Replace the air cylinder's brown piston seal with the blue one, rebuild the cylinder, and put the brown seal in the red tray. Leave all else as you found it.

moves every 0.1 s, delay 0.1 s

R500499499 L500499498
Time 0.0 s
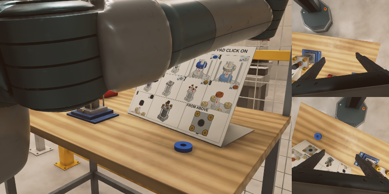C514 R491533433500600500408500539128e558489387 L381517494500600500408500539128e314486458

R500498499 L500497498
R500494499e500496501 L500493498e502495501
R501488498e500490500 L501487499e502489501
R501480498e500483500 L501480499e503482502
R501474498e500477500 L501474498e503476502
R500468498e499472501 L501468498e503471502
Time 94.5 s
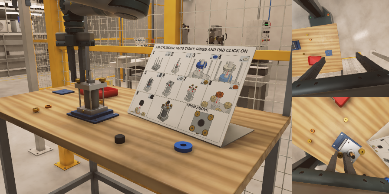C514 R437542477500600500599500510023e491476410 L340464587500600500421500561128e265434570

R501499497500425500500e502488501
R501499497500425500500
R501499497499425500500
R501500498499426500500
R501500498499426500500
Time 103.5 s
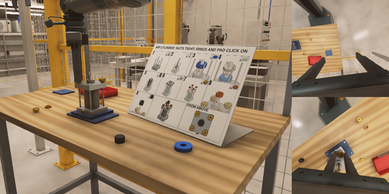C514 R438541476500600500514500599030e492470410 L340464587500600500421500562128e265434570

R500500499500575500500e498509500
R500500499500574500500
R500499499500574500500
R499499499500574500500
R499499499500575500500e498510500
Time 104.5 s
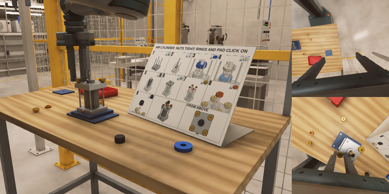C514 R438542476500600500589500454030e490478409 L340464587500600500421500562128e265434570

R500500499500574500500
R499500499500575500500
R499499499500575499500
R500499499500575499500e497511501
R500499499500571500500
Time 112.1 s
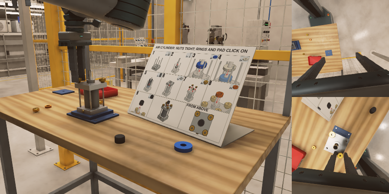C514 R438541476499600500463500407030e489483409 L340464587500600500421500562128e266434570

hold
R500499498500478500470
R500499498500457500500
R500499498500438500500
R500499498500431500500e503489502
R500499498501428500500
R500499498501427500500
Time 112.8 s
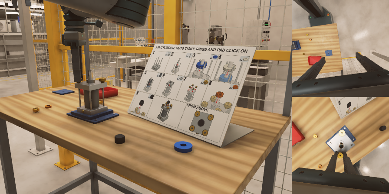C514 R438541476500600500524500403024e490480409 L340464587500600500421500562128e265434570

R500499498500427500500
R500499498500427500500e503488501
R500499498500427500500
R500499498500427500500
R500499498500427500500
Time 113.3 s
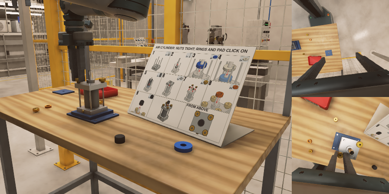C514 R437541476500600500594500466024e490476410 L340464587500600500421500562128e265434570

R500499498500427500500
R501499497500427500500e502488501
R501499497500427501500
R501499497500427501500
R501499498500427500500
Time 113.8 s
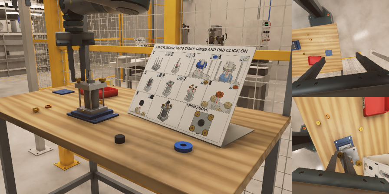C514 R437541476500600500581500559024e491472410 L340464587500600500421500562128e265434570

R501499498500427500500
R501499498500427500500e501489503
R501499498500427500500
R501499498500427500500
R501499498500427499500
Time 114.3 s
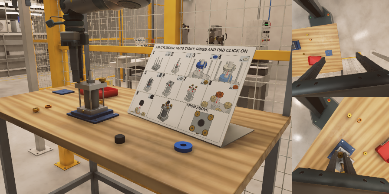C514 R437541476499600501495499600024e492469410 L340464587500600500421500562128e266434570

R501498498500427499500
R501497499500426499500e501489504
R501496499500426499500
R501495499500426500500
R501495499500426500500
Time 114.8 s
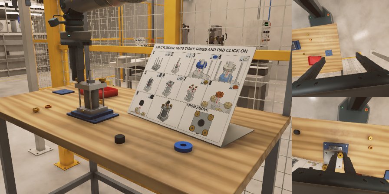C514 R437541476500600500414499551024e492465411 L340464587500600500421500562128e266434570

R500494499500426500500e500489504
R499494499500429500500e500488505
R499495499500447500500
hold
hold
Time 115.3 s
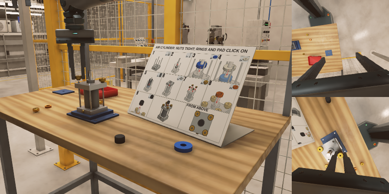C514 R438539476500600500408500462024e492461412 L340464587500600500421500562128e266434570

hold
hold
hold
R493496507500519500500
R486493517500538500500
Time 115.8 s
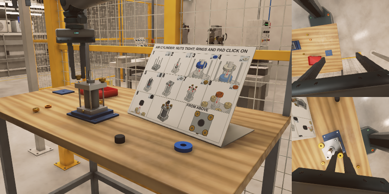C514 R437539476500600500408499461024e492461412 L340464587500600500421500562128e266434570

R477495528500554499500
R472501536500561499500
R469509539500563500500e482515554
R468515540501564500500
R469521538501564500500
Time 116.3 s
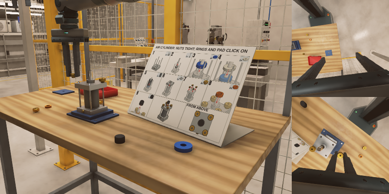C514 R427540490500600499407500537024e487466430 L340464587500600500421500562128e266434570

R470526536501564500500
R472530535501564500500
R473533533501564500500
R475536531501564500500
R476538529501564500500
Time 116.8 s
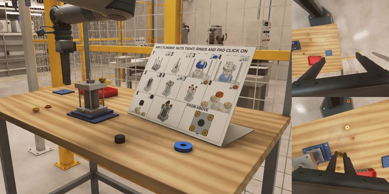C514 R416552504500600499468501595024e478478445 L340464587500600500421500562128e266434570

R478541527501564500500
R481543524501563499500
R485543518501559499500
R490541512501551499500
R494533506501536500500
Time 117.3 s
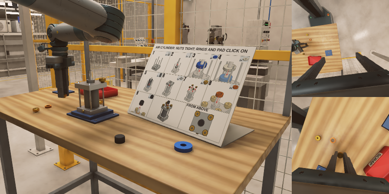C514 R409568513500600499547501588024e468494452 L340464587500600500421500562128e266434570

R497524502
R500514500
hold
hold
hold
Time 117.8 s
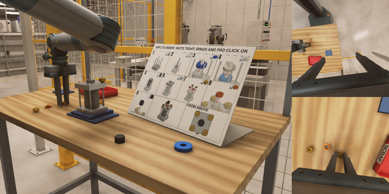C514 R408574514500600500562500579024e465499451 L340464587500600500421500562128e266434570

hold
R501501499500500500515
R501501499500500500512
hold
hold
R500497498
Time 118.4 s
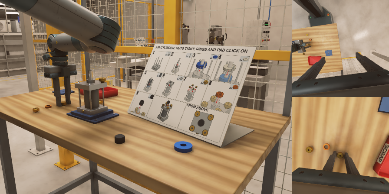C514 R408575514500600500562500579036e465500451 L340464587500600500421500562128e266434570

R500487498500502500500
R502475497500507500495
R508461494500523500500
R516451488500540500500
R524447482500553500500
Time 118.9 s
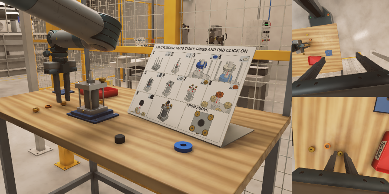C514 R410567513500600500571500571031e468496450 L340464587500600500421500562128e266434570

R530447477500559500500
R534449475500561499500
R537452473499562499500e526475472
R539454472499562500500e528467470
R540455471499562500500e529463467
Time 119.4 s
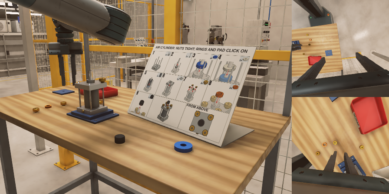C514 R422548505500600501600500499031e478489439 L340464587500600500421500562128e266434570

R541457469499562500500e529459463
R543459468499562500500e526463460
R545462468500562500500e523469456
R546466466500562500500
R548472465500562500500
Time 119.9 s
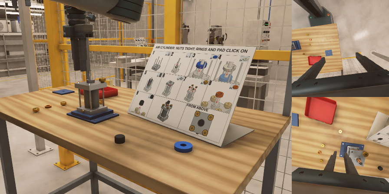C514 R440530492500600501560501420031e488476423 L340464587500600500421500562128e265434570

R549481464499562500500
R547499466499562500500
R542517469499562500500
R530530478499562500500
R518533486500559500500
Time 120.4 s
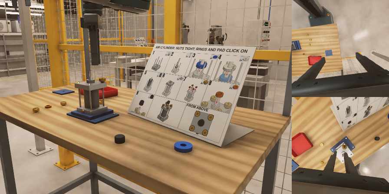C514 R456529481500600500489500401031e492475403 L340464587500600500421500562128e265434570

R508525494500544499500e498512491
R502514497
hold
R499500499500503500500
hold
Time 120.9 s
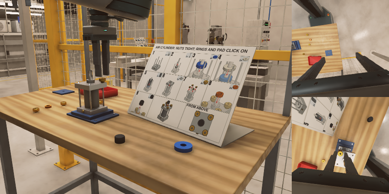C514 R459537479500600500445500416031e491478400 L340464587500600500421500562128e266434570

hold
R500506499500507500500
R500512499500513500500
R499515499500515500500
R500513499500512500500
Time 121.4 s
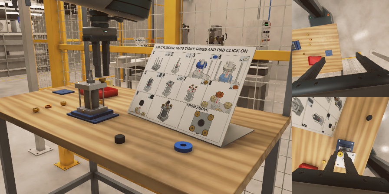C514 R459539479500600500439500421031e491480400 L340464587500600500421500562128e266434570

R499509499
hold
hold
hold
R500499499500500500469
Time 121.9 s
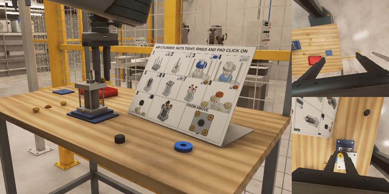C514 R459542479500600500433500426031e490481400 L340464587500600500421500562128e266434570

hold
hold
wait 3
R500499499500478500500
R500499499500455500500
R500499499500436500500
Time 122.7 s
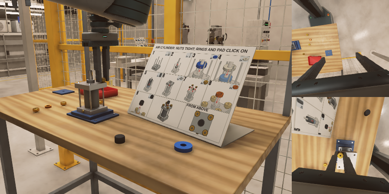C514 R459542479500600500440500420023e490481400 L340464587500600500421500562128e266434570

R499499499501429500500
R499499499501427500500e502490502
R499499499500426500500
R499499499500426500500
R499499498500426500500
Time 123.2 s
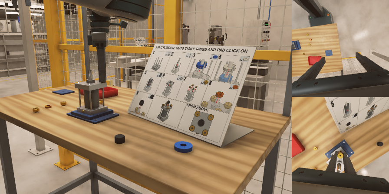C514 R459542479500600500529500404023e491478400 L340464587500600500421500562128e266434570

R499499498500425500500
R500499498500425500500
R500499498500425500500e502490501
R500499498500426500500
R500499498500426500500
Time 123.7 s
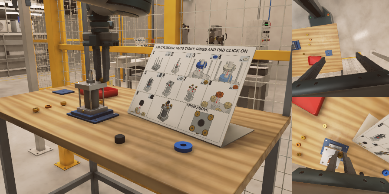C514 R459542479500600500596500473023e492475400 L340464587500600500421500562128e265434570

R500499498500426500500
R500499498500425500500
R501499498500425500500
R501499498500425500500
R501499498500426500500e501491503
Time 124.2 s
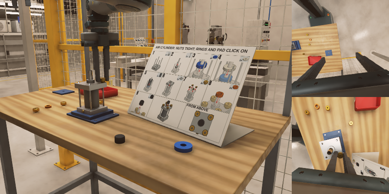C514 R459542479500600501574500567023e492472400 L340464587500600500421500562128e265434570

R501499498499426500500
R501499498500426500500
R501499498500426500500
R501499498500426499500
R501499499500426499500
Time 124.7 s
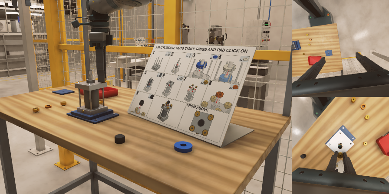C514 R459542479499600500484500599023e493469400 L340464587500600500421500562128e265434570

R501499499500425499500e501492504
R501499499500425500500
R501499499500425500500
R501499499500425500500
R501499499500433500515
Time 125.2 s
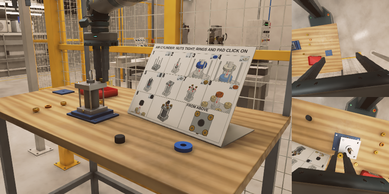C514 R459542479500600500408500540023e493467401 L340464587500600500421500562128e266434570

R501499499500470500507
R500499499500513500500e500500502
R499499499500549500500
R499499499500566499500
R499499499500572499500
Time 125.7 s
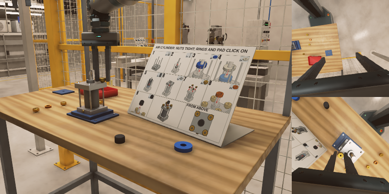C514 R459542479500600500407500538030e493467401 L340464587500600500421500562128e265434570

R499499499500574499500
R500499500501575500500e499505500
R500499499501575500500
R500499499501574500500
R499500499500574500500
